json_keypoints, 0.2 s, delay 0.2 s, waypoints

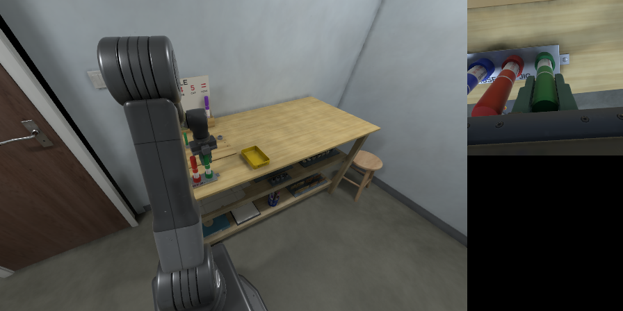R 486 -194 934, 0 -4 -100, -2 -100 4, 26. Base. Camera -94 -39 1471, 68 -35 -65, -46 -89 0
{"arm": {"points": [485.4, -188.8, 1054.1, 486.2, -171.0, 933.2, 485.3, -217.0, 935.2]}, "base": [0.0, 0.0, 0.000]}

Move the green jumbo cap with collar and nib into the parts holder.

{"arm": {"points": [485.7, -171.3, 1048.7, 485.1, -183.1, 928.9, 484.7, -203.5, 932.6]}, "base": [0.0, 0.1, 0.001]}
